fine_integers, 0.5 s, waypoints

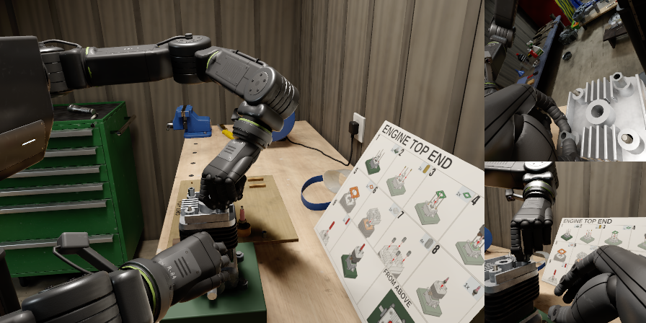R 482 -99 175, -18 76 -62, 79 49 36, 11, tips 13 27 105, 18 51 105, 3 51 105, -10 52 102, -23 53 92. L 494 20 187, -1 0 -100, 64 77 0, 1, tips 15 -28 90, 17 -46 92, 6 -38 53, -8 -36 47, -18 -35 43. Base. Camera 625 -479 462, -18 92 -35, 98 18 -4
48151,-9924,17494,-10070,-22172,-9249,1081,1266,2743,10454,1760,5087,10537,343,5080,10515,-1045,5150,10238,-2323,5314,9161,49380,2027,18677,-10694,-29460,33,135,1496,-2787,9010,1682,-4610,9245,571,-3753,5318,-823,-3606,4710,-1809,-3465,4277,0,0,0

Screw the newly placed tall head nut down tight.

48153,-9864,17496,-10078,-22183,-9233,1085,1270,2738,10458,1758,5146,10579,344,5085,10520,-1047,5144,10240,-2312,5362,9165,49630,2209,18722,-1075,-31342,-92,823,1480,-2250,9022,1642,-5098,9284,573,-3759,5316,-848,-3478,4772,-1778,-3466,4275,-4,-2,-3
